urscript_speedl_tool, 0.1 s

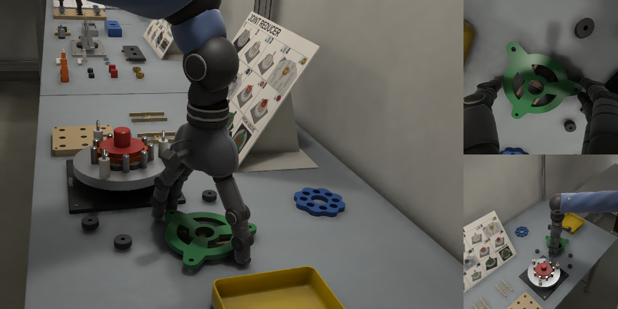R -15 426 664, 0 100 1, -75 0 67, 152, tips 0 -88 177, 15 86 178, -15 87 178. Base. Camera 450, 3 41 91, 100 -8 0

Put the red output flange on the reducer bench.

speedl(in_tool([-0.002, 0.002, -0.074, 0.00, 0.00, 0.00]), a=5)
rq_move(2)
set_thumb([0.000, 0.019, 0.000])
set_index([0.000, -0.014, 0.000])
set_middle([0.000, -0.015, 0.000])
set_base([0.000, 0.000, 0.00])
